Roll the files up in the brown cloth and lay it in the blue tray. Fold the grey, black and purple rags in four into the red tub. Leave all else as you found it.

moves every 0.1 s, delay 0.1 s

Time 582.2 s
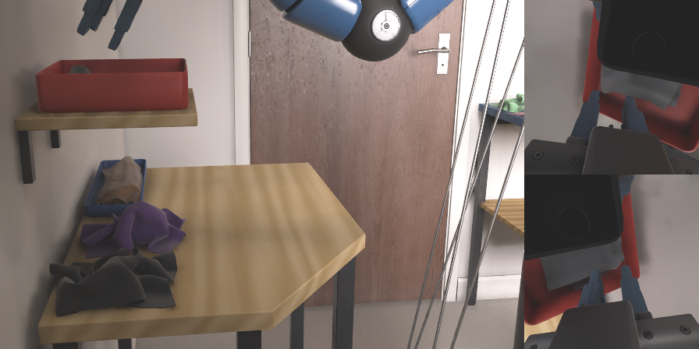C516 R439515491457588481412454488025e524496545 L442515467454588506588546512026e534510474

R487522498501500495500 L487522498501500495493
R488523498500500496493 L488523498500500496500
R490523499500500497500 L490523499500500497493
R491520499500500497496 L491521499501500498500
R493517499 L493517499501500498496
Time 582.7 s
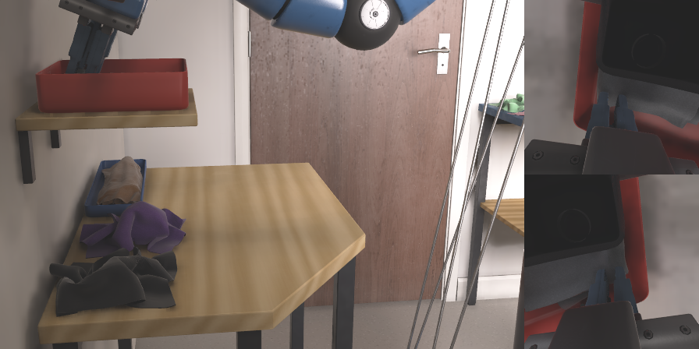C516 R433528490465592483408463488005e519488545 L436528466462592507592537512011e531506474

R494512500500500499497 L495512499
R497506500 L497506500500500500497
hold
R501495500 L500495500
R501489500 L501488500
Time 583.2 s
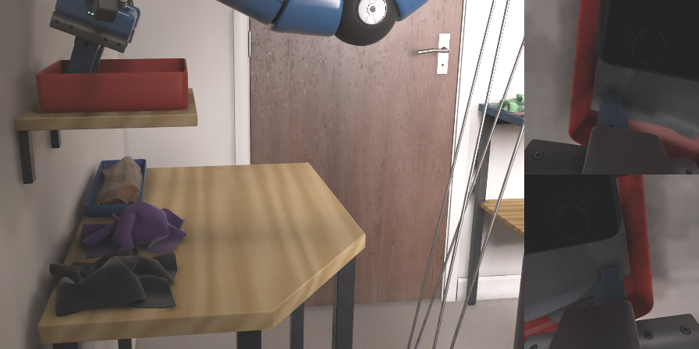C516 R430533490466593483407464488000e516483545 L434533466463593508593536512000e530505473

R503479500500500501500 L503479500499500501500
R506471501500500502500 L506471501499500502500
R512468501500500505500 L512467502499500505500
R519469502499500508500 L519468503499500508500
R527475504499500509500 L527475504499500509500
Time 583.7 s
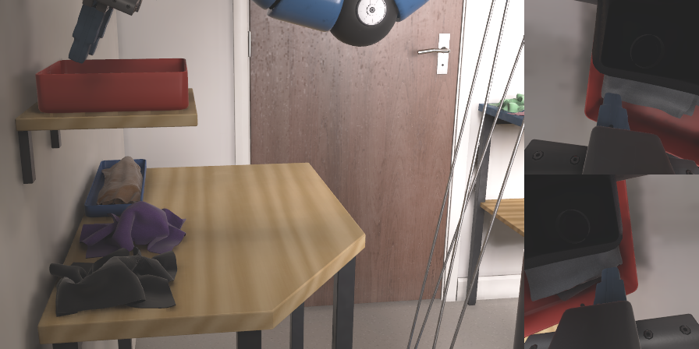C516 R434519490461590482410459488000e519487545 L437519466457590506590542511000e530505474

R530483505499500508500 L530483504499500508500
R520492503499500505500 L520492502500500505500
hold
hold
hold
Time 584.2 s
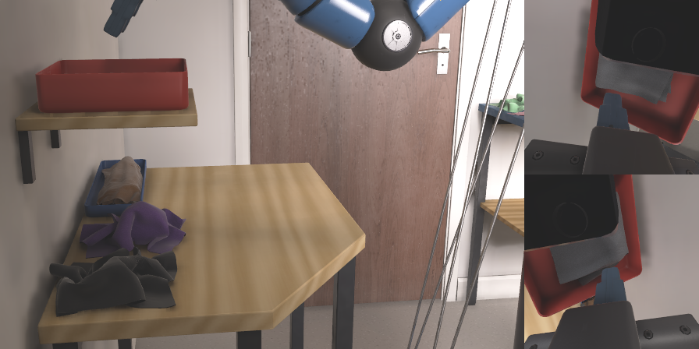C516 R444513492452586481414450489000e527500546 L447512468448586506585551511000e538514474

hold
hold
R511499501500500502506 L510499500500500501506
R520500502500500503508 L520500500499500503508
R530501503500500504500 L530502499499500504500
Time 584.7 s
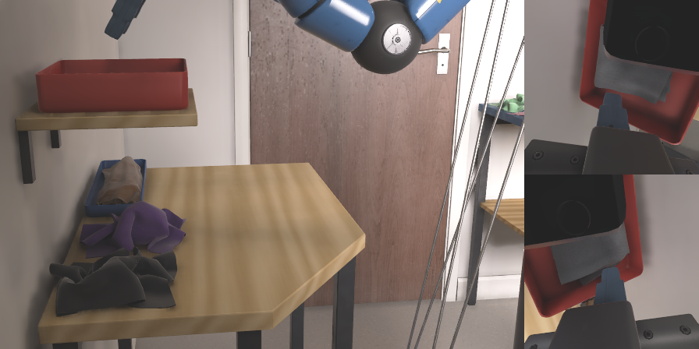C516 R446513492451585481415449488000e528502546 L449513467448585506585551511000e539514474

R537502505499501505510 L538502499500500505510
R540504505498501506500 L541503498500499506500
R539506505497502505508 L540506496501498505511
R536511505495505502500 L537511494504496503500
R533516504492508500509 L535516491507494502508
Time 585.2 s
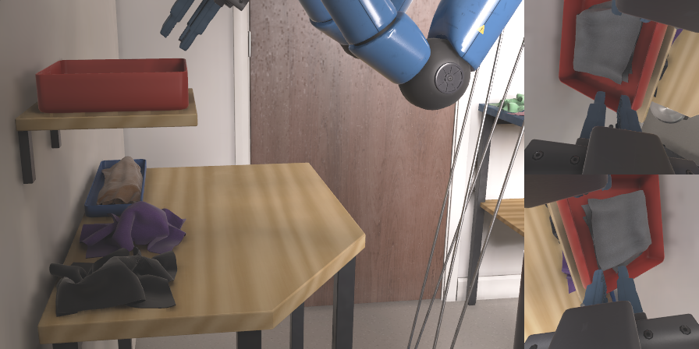C516 R466515494443579479420440493018e543517550 L470515466440580505579559514019e556527475

R530520503491509499500 L532520489509492501500
R528522503490510497503 L530522488510491500503
R524525502489510496500 L525524490510491499500
R518527501489510495500 L519527492509492497500
R513529500490509493500 L513530493509492494500
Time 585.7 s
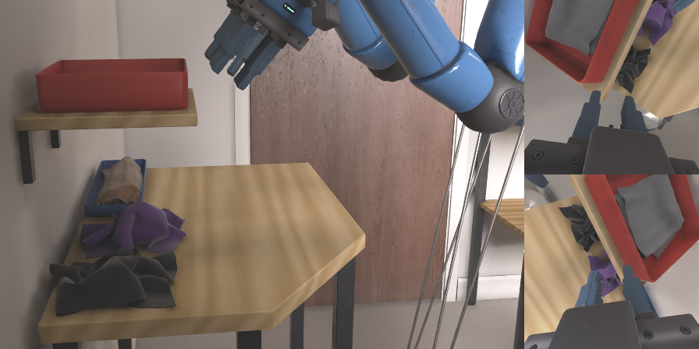C516 R482528496442577475419445519030e557528559 L486527460438578509575555536030e576535476

R509531499491509492500 L508532494509492493500
R507532498491509492500 L506531495509492493500
R507532498490509492500 L506531495509493493500
R507532498490508492500 L506531495508493493500
R505531498490508493500 L505532495508492493500
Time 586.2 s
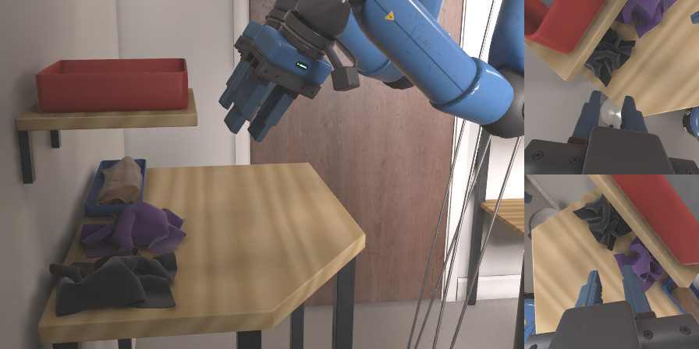C516 R486545495449580469417464543030e564533566 L490545457447583515574538555030e584537477

R500532497490510494500 L500534495508492494500
R494535496490510495500 L494535495508492494500
R489536495490510496500 L490537495508491494500
R486536495490511496500 L487538494508491494500
R484535495490511496500 L487537495508492494500
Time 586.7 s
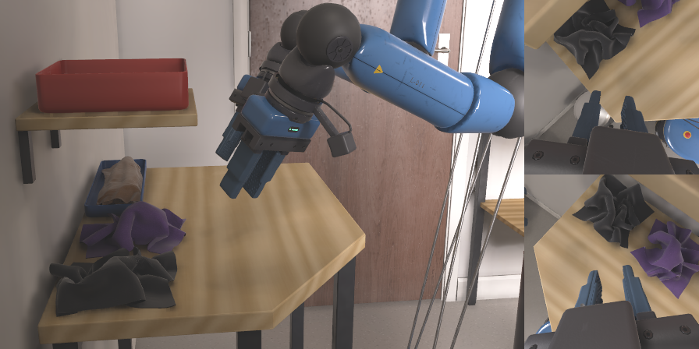C516 R484564493451579463425482563030e567535571 L488565454454587520567519571030e584537477

R483534495490510497500 L485535495507492495500
R479530494492509497500 L481532495506493495500
R474525492494507497500 L476528495505495496500
R467520491497505497500 L470523495503496497500
R464517492499504498500 L467519495501497497500
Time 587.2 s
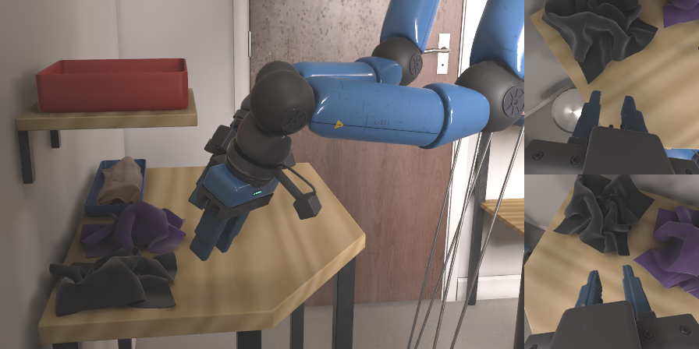C516 R472582489450577460436498577030e561532568 L477583451460588526559503581030e574534472

R470512493499503498500 L473514496500498497500
R479508495 L481509498500499498500
R490502498 L491504500
R498499501500500500500
hold
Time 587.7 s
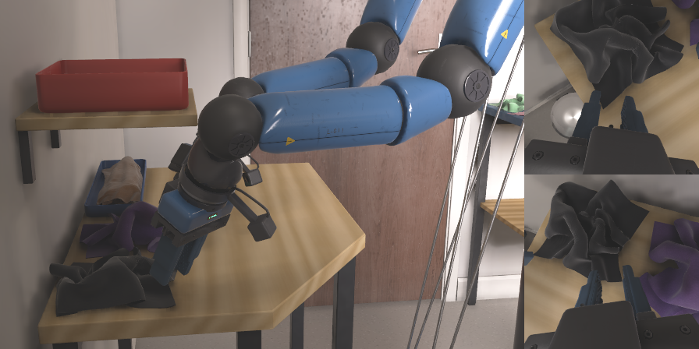C516 R460587486450578461439500579030e549525560 L466590450463589526557500582030e561528467

R501499500
hold
hold
L499500499
R499501499 L499501499
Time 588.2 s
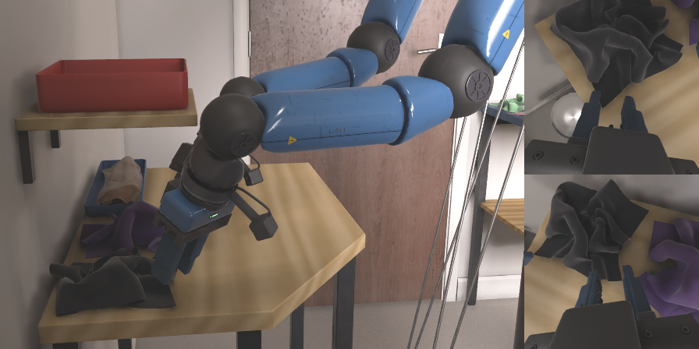C516 R460587486450578461439500579030e549525560 L466589450462589526557500582030e561528467

hold
hold
R498501499500500500493 L498500500501497501500
R496504498500499500500 L497501501501494501500
R494507496500498500500 L497502502500491502500
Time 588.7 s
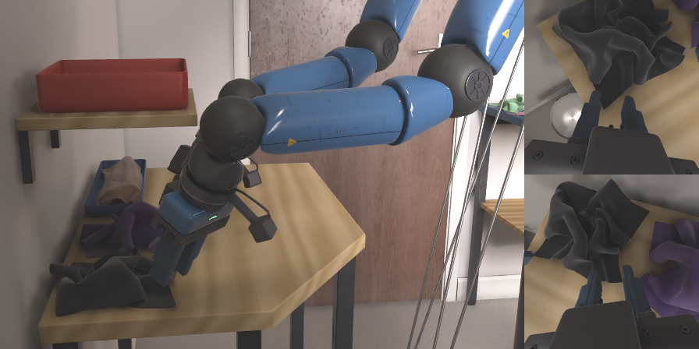C516 R459588486450578461439500579029e548524559 L465590450461589525554500584030e561528467

R493509495500497500493 L496502502501488503500
R494510495500497500500 L497503501501487503500
R495511496500498500494 L496502501501487503500
R497510498 L496503502501487503500
R500508500500499500497 L496503502501487503500
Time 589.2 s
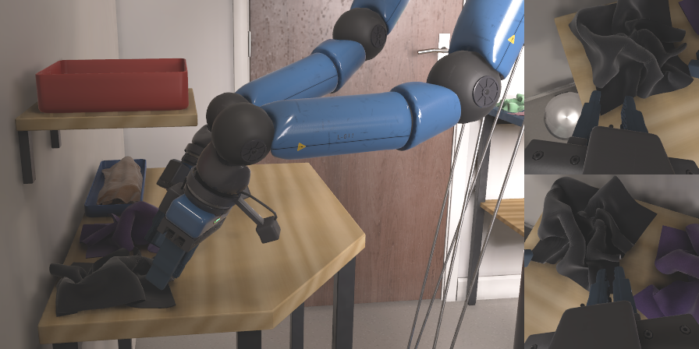C516 R455593483452578459435500576010e541518555 L463591451452586516534501594030e565531470

R501509500 L496502501501487503500
R501509498500500500497 L497502501501487503500
R502508498 L496503501500487503500
R502506499 L496504501500488503500
R501503500 L498506501501491502500
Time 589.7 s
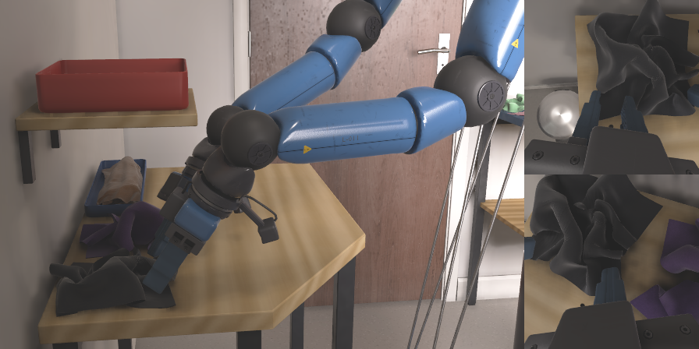C516 R456598483452578459435500576000e538515552 L461593451444583504509501600030e568533474

R501502500500500500512 L499508501501494502500
R502503499 L499507500500497501500
R504503497500500500522 L499506500
R505503496 L499506500
R505503496501500499527 L500506500
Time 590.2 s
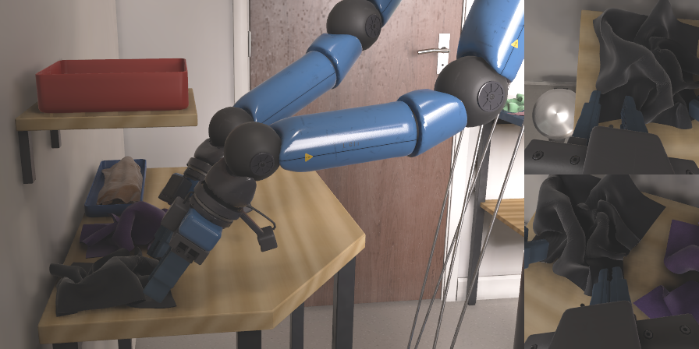C516 R457598481452577458435500576012e538514551 L460597452443582501501500600030e569533475

R505503497 L500505500
R505503497 L500504500
L500503500500500500497
L500503500500500500496
L500504500500500499508
